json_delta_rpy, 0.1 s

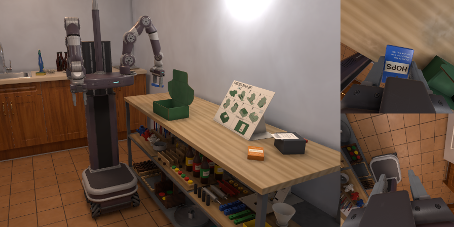R 369 -219 163, -1 0 -100, 0 -100 0, 50. L 65 425 177, -13 -1 -99, 92 38 -12, 56. Base. Camera 2198 -440 602, -87 40 -28, 42 91 -1

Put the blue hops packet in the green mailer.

{"left": {"position": {"x": 19.4, "y": -8.4, "z": -3.3}, "rotation": {"roll": 0.0, "pitch": 1.2, "yaw": -2.2}, "grip": 0.55}}
